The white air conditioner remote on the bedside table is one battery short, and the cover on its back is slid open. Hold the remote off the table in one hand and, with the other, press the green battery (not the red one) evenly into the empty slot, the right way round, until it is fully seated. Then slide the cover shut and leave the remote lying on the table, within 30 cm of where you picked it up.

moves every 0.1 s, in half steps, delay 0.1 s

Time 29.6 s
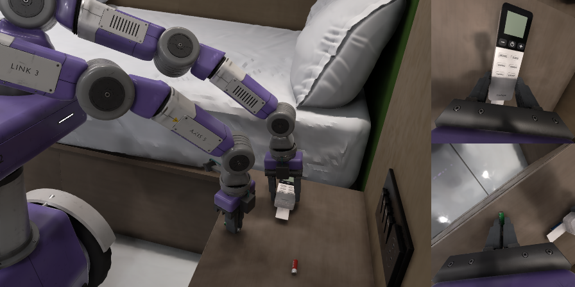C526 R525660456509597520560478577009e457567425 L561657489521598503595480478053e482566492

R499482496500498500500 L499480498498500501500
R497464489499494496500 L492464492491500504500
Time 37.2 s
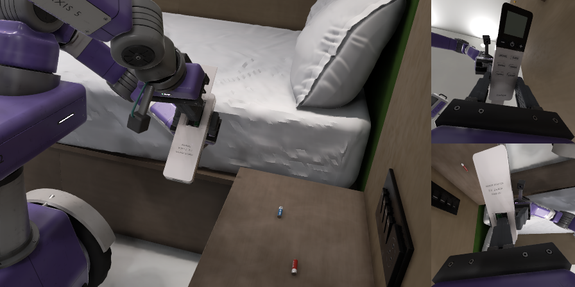C526 R498575423535570563408513537000e424497348 L498576424501442419598516490053e448597527

R500508506
hold
hold
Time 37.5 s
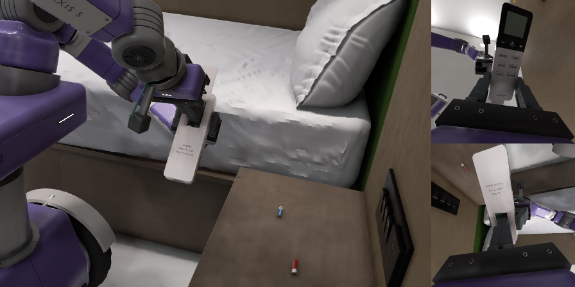C526 R498575424535570563408513537000e425498348 L498576424502442419598516491053e448597528

R498500501500494506500
R497490495503488511500
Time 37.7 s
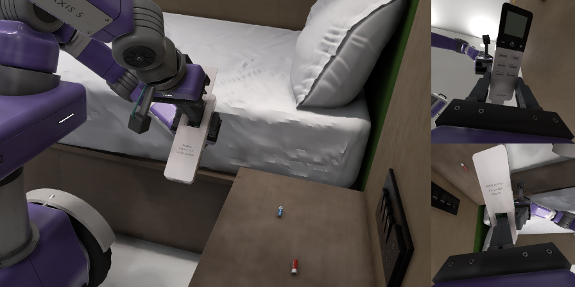C526 R498575424534570563408512536000e425498348 L498576424502442419598516491053e448597528

R499468498504484516500
R500446506504484516500
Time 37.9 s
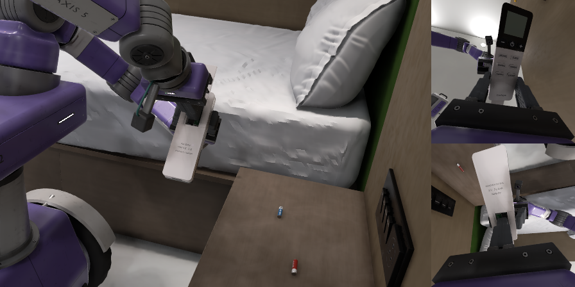C526 R497574423527570566405507532000e425499347 L498575424501441419598515490053e449597527

R507428533503488511500
R515420558
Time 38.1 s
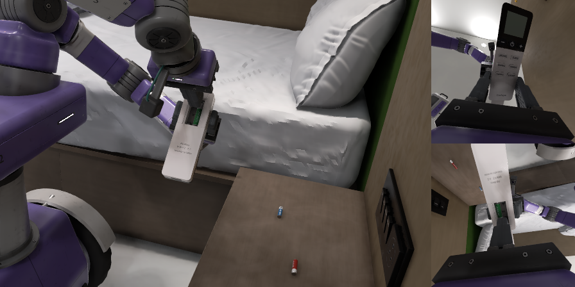C526 R498567424519571568404501526000e426499348 L497575424500441419598515490053e449597527

R517424571
R516438569
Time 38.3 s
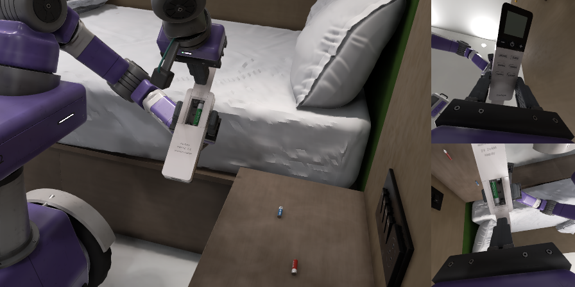C526 R500558432518571568403500525000e428496352 L497575423500441419598515490053e449597527

R515466552
R511490536
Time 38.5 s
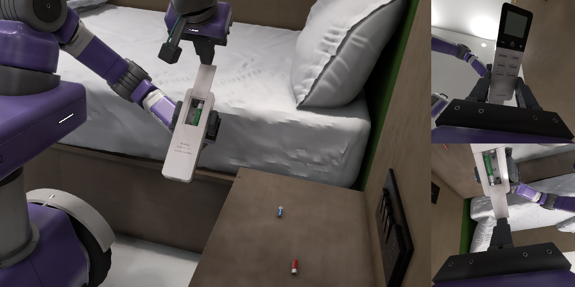C526 R501552439518571568403500525000e430493357 L497575423500441419598515490053e449597527

R507508521
R503516511500500500500
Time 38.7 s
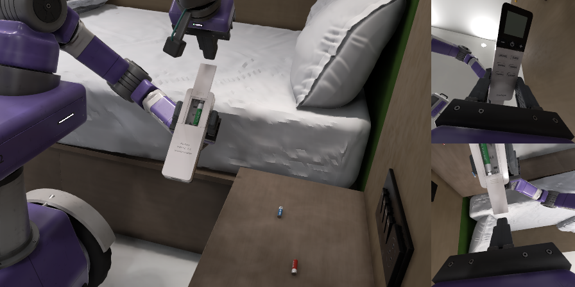C526 R502552442518571568403500525000e431493360 L497575424501441419598515490053e449597527

R499522498
R495526482
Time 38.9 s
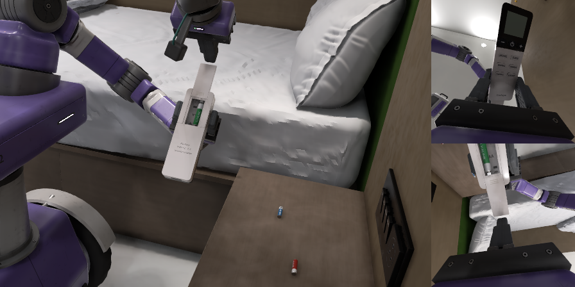C526 R502554443518571568403500525000e433494361 L497575424501441419598515490053e449597527

R492532471
R493534467
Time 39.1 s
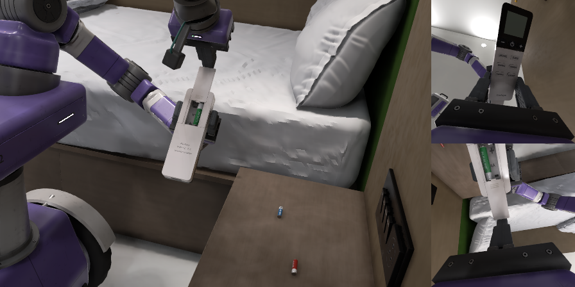C526 R502557440518571568403500525000e433495359 L497575424500441419598515490053e449597527

R492532469
R493526473
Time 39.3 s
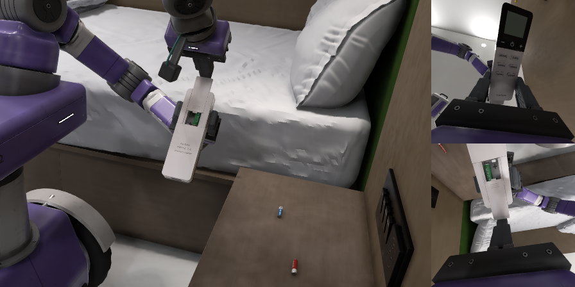C526 R501561437518571568403500525000e432496357 L497575424501442419598515490053e449597527

R495518482
R497512489
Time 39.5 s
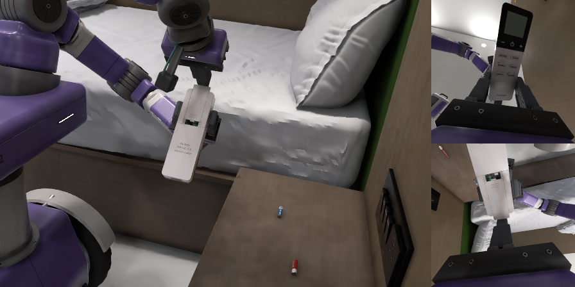C526 R500563434518571568403500525000e431497355 L497575423500442419598515490053e449597527

R498510491
R496510491
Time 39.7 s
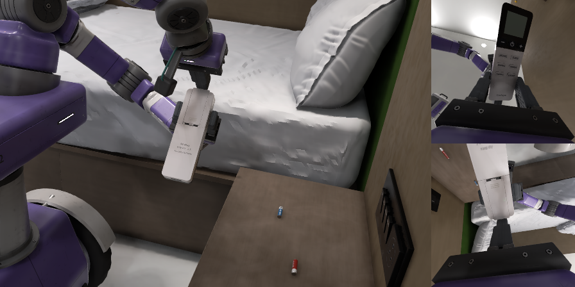C526 R500564433518571569403500525000e431498354 L497575423500442419598515490053e449597527

R498508491
R498508493
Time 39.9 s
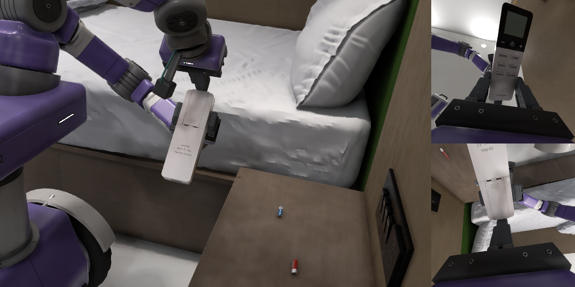C526 R500565433518570569403500525000e431498353 L497575423500442418598515490053e449597527

hold
hold
hold
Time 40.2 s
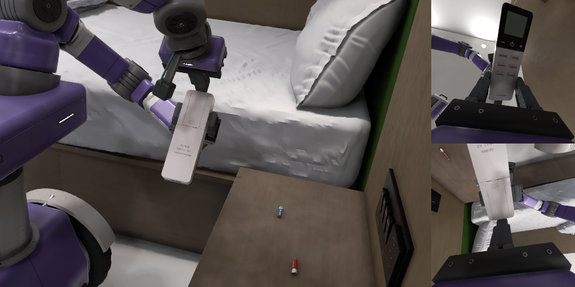C526 R500565433518570569403500525000e431499353 L497575423500442418598515490053e449596527

R499502498
R499496498498500501510
R498482493498500501509
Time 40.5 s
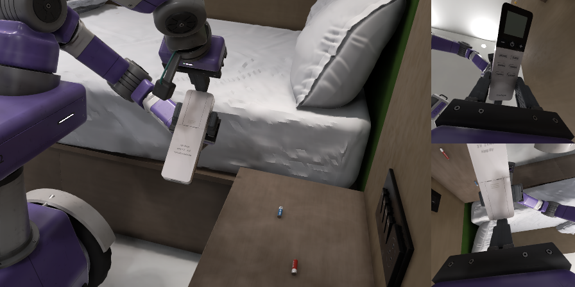C526 R500565433518570569403500525000e430499353 L497575423500442418598515490053e449596527

R497468482498500501540 L503498505
R491454464500500500540 L506506508505500497500
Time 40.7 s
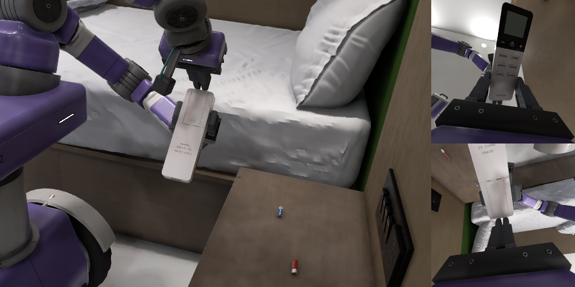C526 R499562432518571568403500525009e430498353 L497575424500442419598515490053e449597527

R486444446500500500540 L511514513516500496500
R484442437500500500540 L522528525531500492500
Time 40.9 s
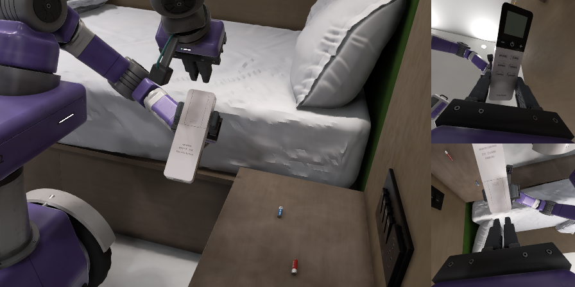C526 R498557427518571568403500525018e426495352 L498576425500444417598514490053e449596528

R484446439500500500540 L535540539547500488500
R488460453500500500530 L542548549556502486500
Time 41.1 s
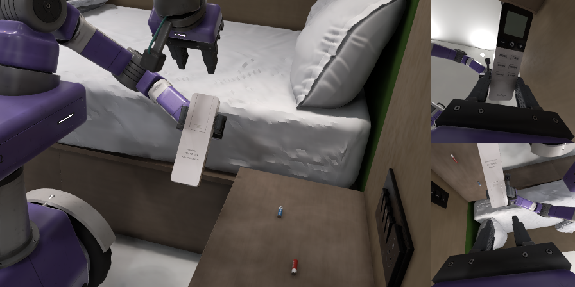C526 R496551420518571568403500525047e421493350 L501579428498456410599512492053e451590532

R492476471 L544552552558502487500
R497490487 L547554555558500485500
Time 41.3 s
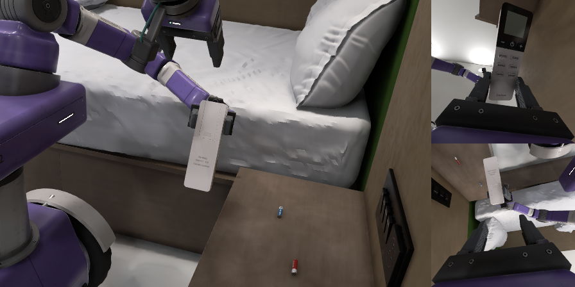C526 R495547415518571568403500526070e417491349 L506585433496477403599509493053e454579537

L546556557558500485500
R500500500 L545560560558502485500
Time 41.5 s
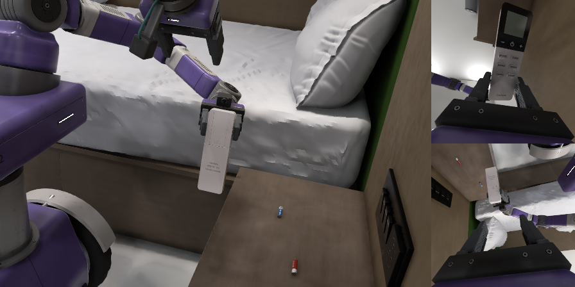C526 R495546414518571568403500525070e415490349 L511591440495499400600504495053e457567540

L547564563560502486500
L548568565560500486500
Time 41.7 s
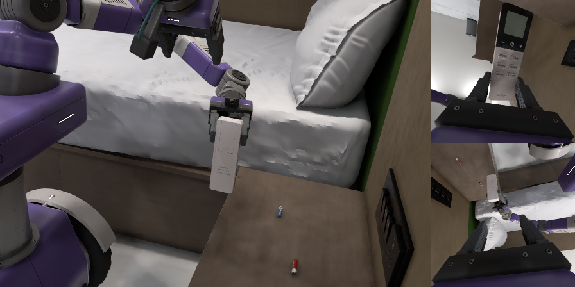C526 R495546414518571568403500525070e415491349 L516598446495521402600500494053e460557541

L550570566558500485500
L550570568558500485500
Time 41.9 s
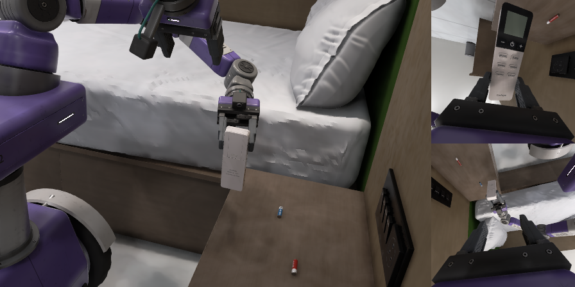C526 R495546414518571568403500525070e415491349 L521605454496543410600496494053e463548539

L549570570560500486500
L549574570560500486500
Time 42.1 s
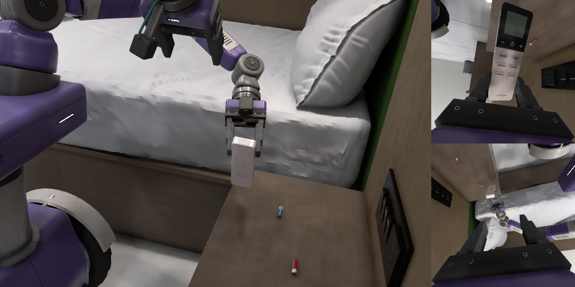C526 R495546414518571568403500525070e415491349 L527613461499562421599492492053e467542535

L545578569560502486500
L540582565560502486500
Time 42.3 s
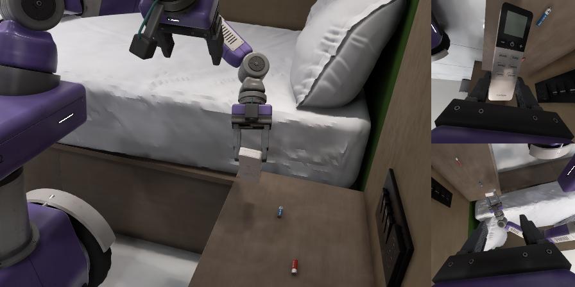C526 R495546414518571568403500525070e415491349 L532621469502578437599488490053e470537530

L537586560560500486500
L538588558560500486500
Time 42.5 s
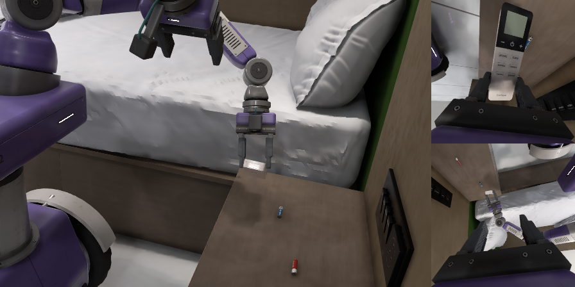C526 R495546414518571568403500525070e415491349 L536630476507589456598486486053e474535524

L535588560558500485500
L532584555556500486500
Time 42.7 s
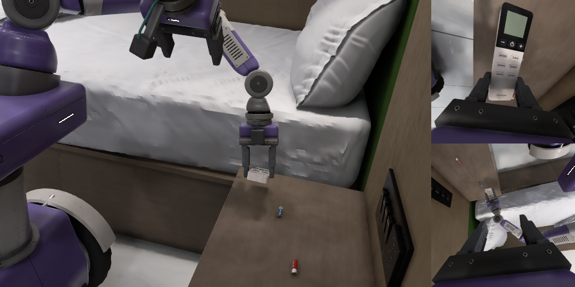C526 R495546414518571568403500525070e415490349 L541640482512597477597484483053e478535516

L528578549549500487500
L520562533536502489500
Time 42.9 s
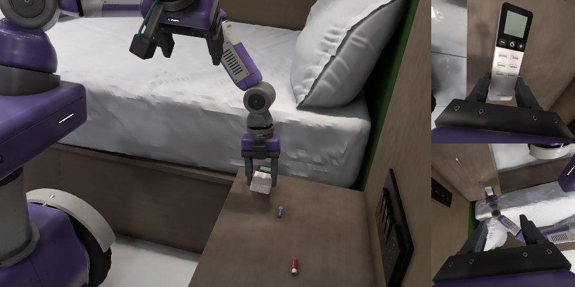C526 R495546414518571568403500525070e415490349 L544648488517599496596483479053e482537506

L510548517520502495500
L502534507509500498500
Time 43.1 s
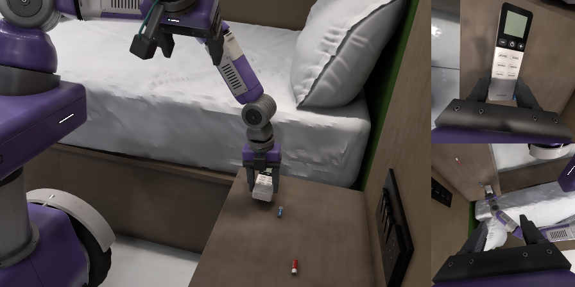C526 R495546414518571568403500525070e415491349 L547654492520598507595482476053e484541498

L498524501
L498514499
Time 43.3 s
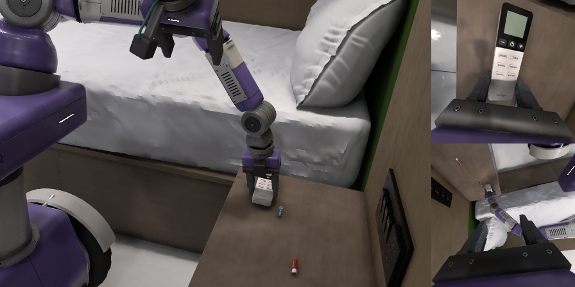C526 R495546414518571568403500525070e415491349 L547658492520597509595482476053e484545496

L498508499
hold
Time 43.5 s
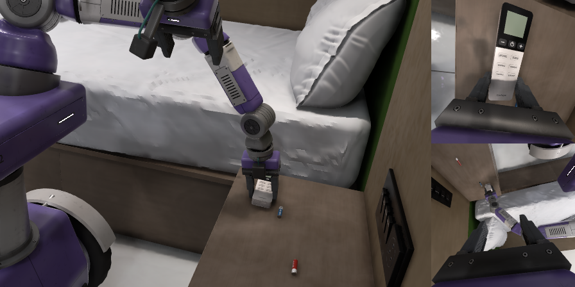C526 R495546414518571568403500525070e415491349 L547659492521597509595482476053e485546495

L498502499502500501500
hold
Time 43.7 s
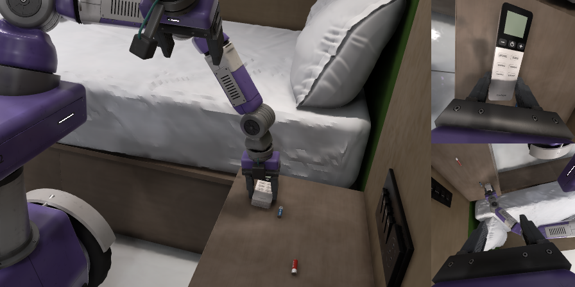C526 R495546414518571568403500525070e415491349 L547659492521597509595482476053e485546495

hold
L499502502500500500513
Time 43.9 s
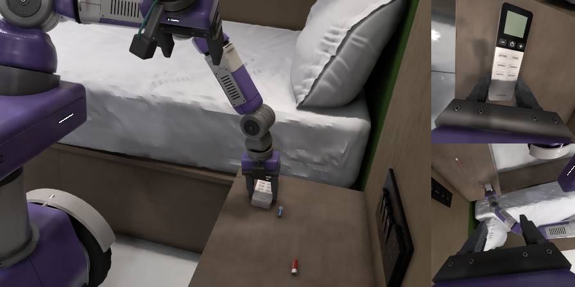C526 R495546414518571568403500525070e415491349 L547659492521597510595482476053e485546495

hold
hold
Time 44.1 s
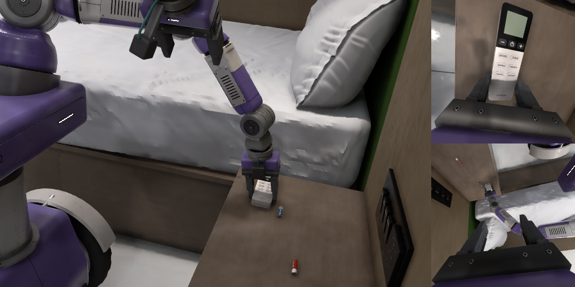C526 R495546414518571568403500525070e415491349 L547659492521597509595482476053e485546495

hold
hold
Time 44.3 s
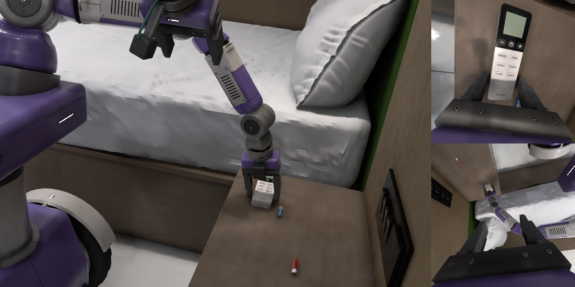C526 R495546414518571568403500525070e415491349 L547659492521597509595482476066e485546495

hold
L498502499501500502514
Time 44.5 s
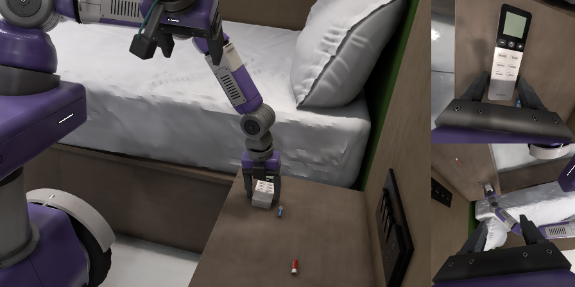C526 R495546414518571568403500525070e415491349 L547659492521597509595482476066e485546495

L498492499
L496478501500500500500
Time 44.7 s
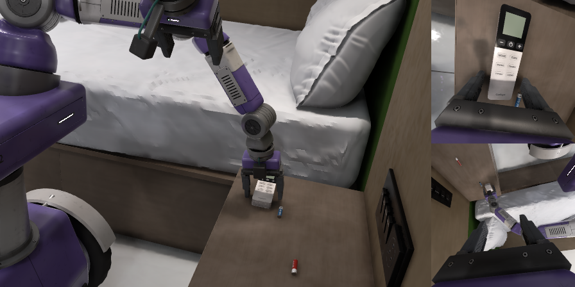C526 R495546414518571568403500525070e415491349 L547659492520598510596483476080e485547495

L495446503
L489422503
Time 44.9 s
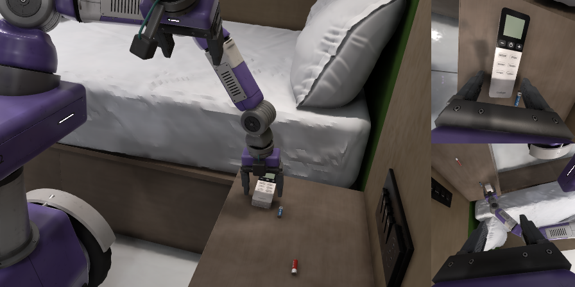C526 R495546414518571568403500525070e415491349 L546655492520597510596483476080e485544495

L481406503
L474406505
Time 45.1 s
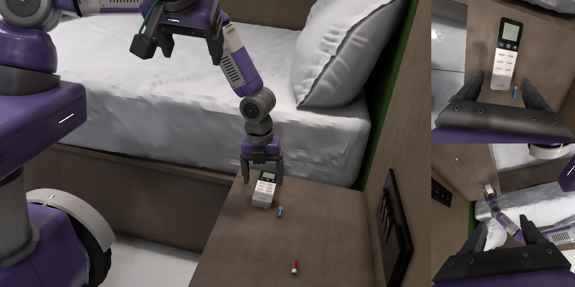C526 R495546414518571568403500525070e415491349 L545646493521597510595482476080e484535496

L478428506
L484454504
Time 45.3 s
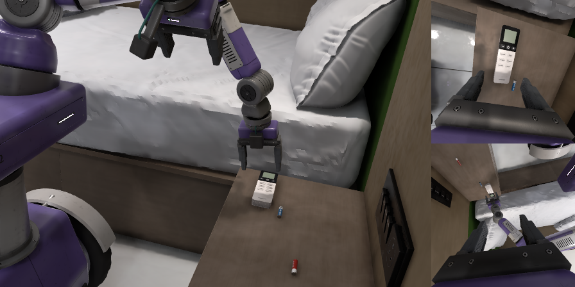C526 R495546414518571568403500525070e415491349 L542636493521597510595482476080e482524497

L493480502
hold
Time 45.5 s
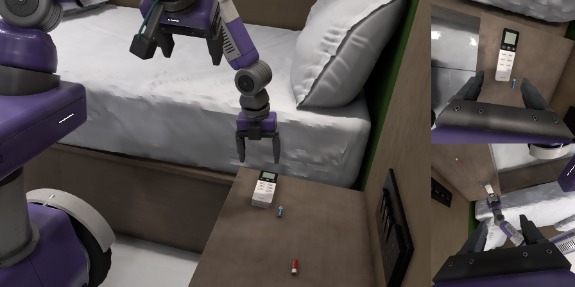C526 R495546414518571568403500525070e415491349 L540632494521597510595482476080e480519498

L500500500
hold
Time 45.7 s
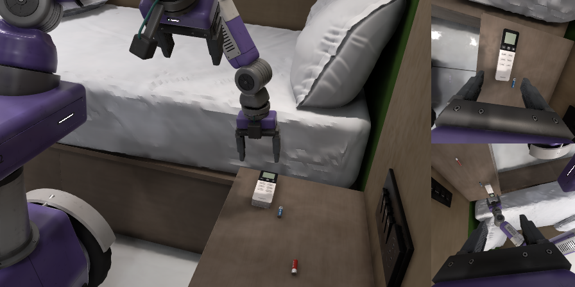C526 R495546414518571568403500525070e415491349 L540632494520597510595482476080e480518498

hold
hold
